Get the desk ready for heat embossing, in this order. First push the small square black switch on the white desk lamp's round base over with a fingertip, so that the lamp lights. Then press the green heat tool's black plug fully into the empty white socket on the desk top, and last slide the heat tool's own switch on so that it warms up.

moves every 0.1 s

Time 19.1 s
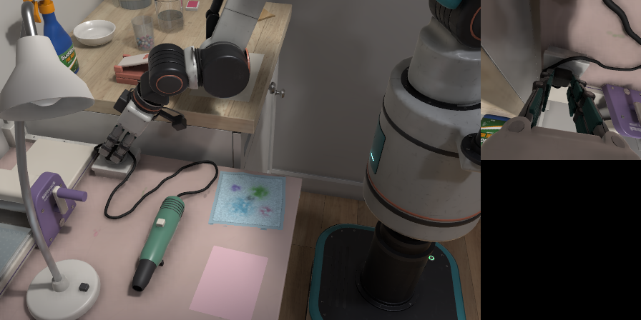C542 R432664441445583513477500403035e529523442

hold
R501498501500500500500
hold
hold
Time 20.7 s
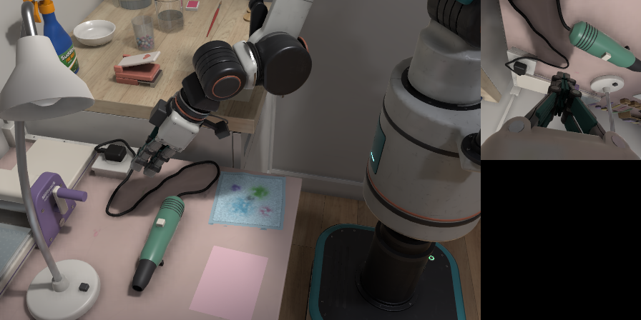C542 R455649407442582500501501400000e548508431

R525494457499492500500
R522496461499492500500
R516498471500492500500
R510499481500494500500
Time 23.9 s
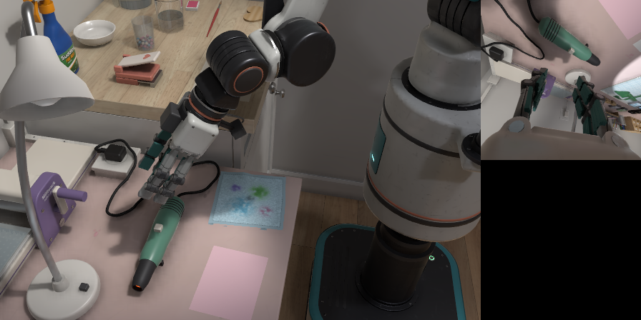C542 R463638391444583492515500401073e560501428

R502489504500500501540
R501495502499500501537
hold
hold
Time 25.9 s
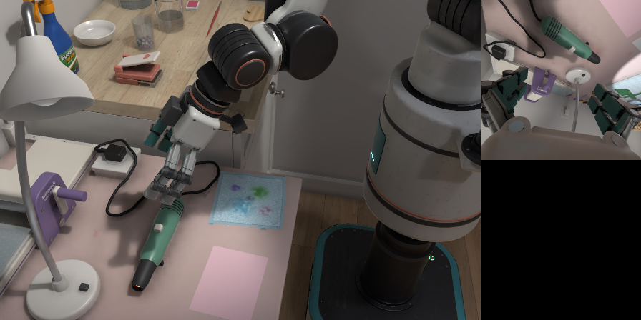C542 R463636391444582491515499401120e562499430

hold
hold
hold
hold
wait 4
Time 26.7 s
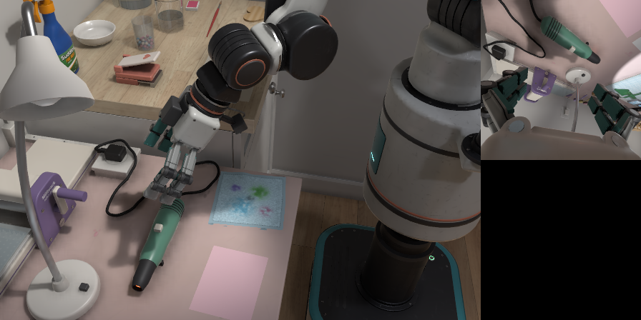C542 R463636391444582491515499401120e562499430

hold
hold
hold
hold
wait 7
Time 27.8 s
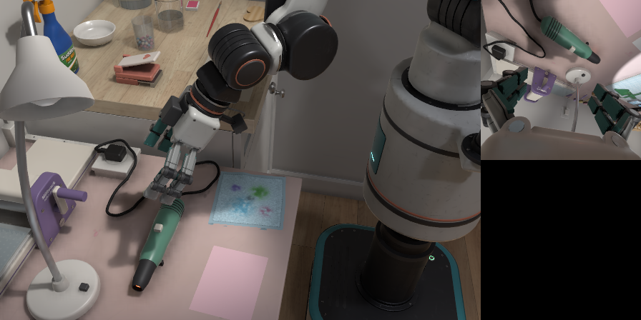C542 R463636391444582491515499401120e562499430

hold
hold
hold
hold
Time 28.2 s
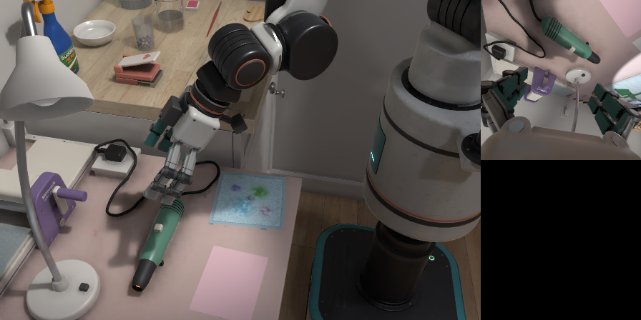C542 R463636391444582491515499401120e562499430

done
